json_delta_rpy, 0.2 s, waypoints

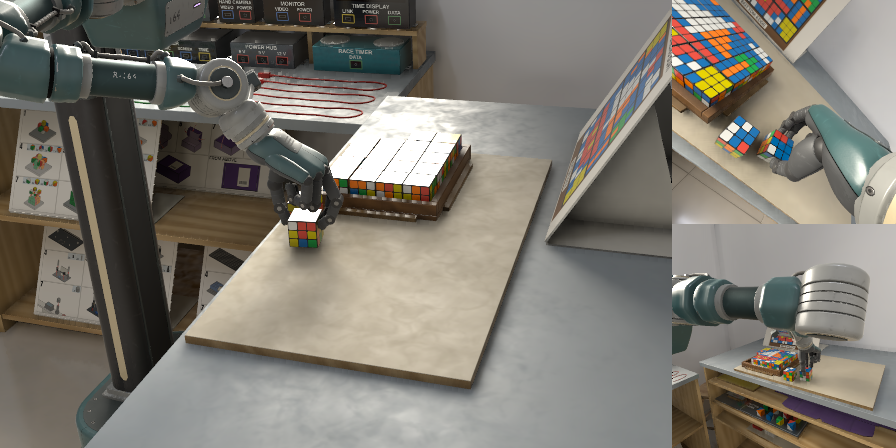R 434 -276 57, -1 -1 -100, 98 19 -1, 38, tips 15 20 124, 24 73 125, 6 73 125, -10 40 63, -21 39 56. Base. Camera 942 -1360 657, -35 82 -46, 93 36 -6

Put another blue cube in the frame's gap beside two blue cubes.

{"arm": {"position": {"x": 0.6, "y": -0.1, "z": 29.6}, "rotation": {"roll": 0.0, "pitch": 0.0, "yaw": 0.1}, "grip": 0.24, "thumb": {"thumb_x": 0.6, "thumb_y": 10.7, "thumb_z": -1.6}, "index": {"index_x": -0.1, "index_y": -6.1, "index_z": -1.0}, "middle": {"middle_x": 0.0, "middle_y": -7.0, "middle_z": -2.0}, "ring": {"ring_x": 0.0, "ring_y": 0.1, "ring_z": -2.3}, "little": {"little_x": 0.2, "little_y": 0.6, "little_z": -2.1}}, "base": {"forward": 0.0, "left": -0.1, "turn_left": 0.0}}
